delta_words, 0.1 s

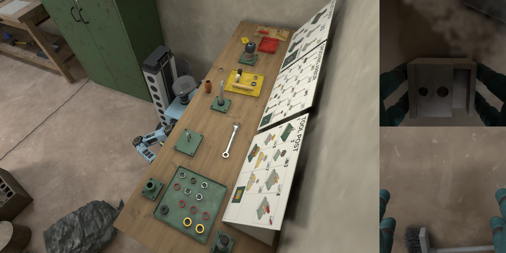R -313 1423 550, 0 100 0, 50 0 87, 112, tips 19 -66 131, 19 66 131, -19 66 131, -19 -66 131. L 444 1707 1373, 20 98 -1, -6 0 -100, 59, tips 19 38 131, 19 -38 131, -19 -38 131, -19 38 131. Base. Camera 1741, -7 83 56, 100 9 0

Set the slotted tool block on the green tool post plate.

R down 1 near 1 tipaway 0t500500500i500500500m500500500r500500500 L left 10 up 35 away 1 tipaway 0 close 15t500477495i500538489m500537489r500462488 B500500500
